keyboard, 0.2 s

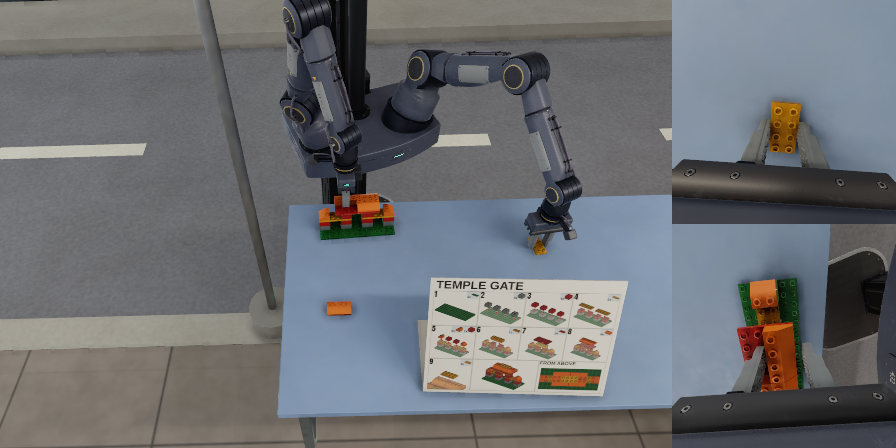R 3 1073 995, -1 100 0, -6 0 100, 41. L 562 1171 890, 0 100 0, -99 0 -15, 31. Base. Camera 1185, -2 77 64, 100 2 0

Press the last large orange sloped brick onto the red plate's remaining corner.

R> r2 L> a1 r3 e1 x30
